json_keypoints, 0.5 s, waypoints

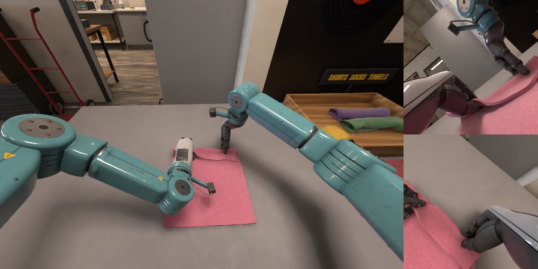R 585 -86 840, -47 9 -88, 88 1 -47, 2, tips 15 34 126, 21 50 125, 4 50 126. L 568 43 853, 67 -4 -74, -74 -6 -67, 0, tips 14 -38 126, 21 -52 126, 3 -48 126. Base. Head 0 43. Camera 186 0 1285, 73 0 -68, 0 -100 0
{"right": {"points": [641.9, -96.8, 945.0, 575.9, -86.3, 844.8, 594.8, -86.1, 834.6], "thumb": [14.5, 33.5, 125.6], "index": [20.8, 49.8, 125.4], "middle": [3.9, 50.2, 126.3]}, "left": {"points": [487.6, 48.6, 942.2, 560.8, 42.7, 846.8, 575.6, 44.0, 860.2], "thumb": [14.3, -37.6, 125.5], "index": [21.2, -52.3, 126.0], "middle": [3.1, -48.1, 125.9]}, "base": [0.0, 0.0, 0.000], "head": [0.000, 0.749]}

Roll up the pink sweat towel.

{"right": {"points": [642.8, -97.1, 944.4, 577.4, -86.7, 843.8, 595.1, -86.5, 834.4], "thumb": [19.6, 72.0, 107.6], "index": [18.5, 28.3, 114.5], "middle": [5.0, 36.3, 118.2]}, "left": {"points": [480.0, 48.5, 940.2, 553.3, 42.7, 844.9, 568.1, 44.0, 858.3], "thumb": [19.1, -74.4, 108.0], "index": [18.7, -28.8, 114.4], "middle": [5.7, -35.2, 118.7]}, "head": [-0.003, 0.749]}
